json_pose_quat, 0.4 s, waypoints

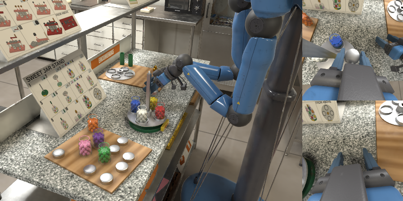R 505 -216 915, 77 0 -64, 0 -100 0, 62. L 451 -16 1007, 60 -25 -76, -38 -92 0, 47. Base. Camera 359 1175 1623, 7 -87 -50, -99 -11 4
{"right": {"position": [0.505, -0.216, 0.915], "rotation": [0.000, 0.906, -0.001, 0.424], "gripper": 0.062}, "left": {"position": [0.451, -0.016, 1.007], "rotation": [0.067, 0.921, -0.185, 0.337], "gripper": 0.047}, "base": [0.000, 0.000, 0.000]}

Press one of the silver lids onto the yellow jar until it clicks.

{"right": {"position": [0.506, -0.216, 0.915]}, "left": {"position": [0.451, -0.017, 0.993], "rotation": [0.065, 0.922, -0.181, 0.337], "gripper": 0.037}}
